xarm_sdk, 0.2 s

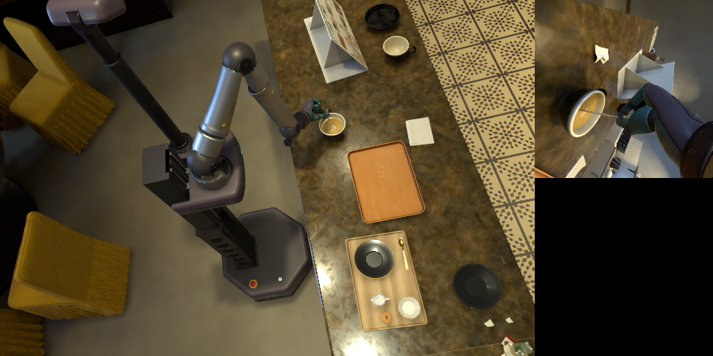R 496 238 136, 83 9 -56, -20 97 -14, 0, tips 15 39 125, 17 51 126, 6 45 65, -10 42 57, -22 41 52. Base. Camera 440 -691 1532, -14 44 -89, 97 -13 -21
arm.set_servo_cartesian([495.5, 237.7, 135.8, -165.7, 55.0, -156.6])
arm.set_gripper_position(0)
arm.move_thumb(15.1, 38.9, 124.6)
arm.move_index(16.6, 51.3, 125.6)
arm.move_middle(6.4, 45.0, 64.6)
arm.move_ring(-9.9, 42.3, 57.3)
arm.move_little(-21.7, 41.0, 52.2)
base.move(0.0, 0.0, 0.0)

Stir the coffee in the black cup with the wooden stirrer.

arm.set_servo_cartesian([502.1, 281.4, 135.5, -165.4, 54.9, -156.5])
arm.set_gripper_position(2)
arm.move_thumb(16.7, 46.2, 122.5)
arm.move_index(17.7, 44.7, 123.4)
arm.move_ring(-10.0, 42.0, 57.5)
arm.move_little(-21.2, 40.5, 52.5)
base.move(0.0, -0.1, 0.0)
